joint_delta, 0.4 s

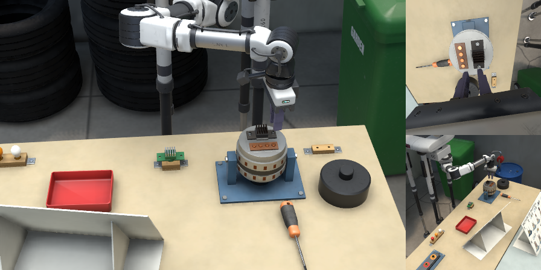R joints 44 107 -78 110 109 -94 -28, 674 107 201, 2 0 -100, -99 -12 -2, 20. Torso joints 652. Base. Camera 1876 -158 1261, -74 5 -67, 8 100 0

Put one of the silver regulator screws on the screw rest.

R515503496531509514584500 B500500500
